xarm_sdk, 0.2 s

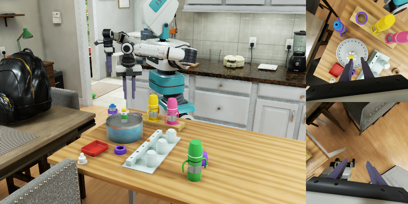R 374 -265 227, 0 0 -100, -11 -99 0, 74. L 432 381 227, 0 -1 -100, -98 19 0, 31. Base. Camera 877 1780 715, -36 -87 -33, -92 38 0
right.set_servo_cartesian([374.2, -264.8, 227.4, 180.0, 0.2, -6.3])
right.set_gripper_position(494)
left.set_servo_cartesian([432.4, 381.5, 226.6, -179.9, -0.3, -100.7])
left.set_gripper_position(203)
base.move(0.0, 0.0, 0.0)

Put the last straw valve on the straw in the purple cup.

right.set_servo_cartesian([374.3, -265.0, 227.3, 179.9, 0.1, -6.3])
left.set_servo_cartesian([418.3, 438.4, 211.6, -180.2, 0.2, -100.6])
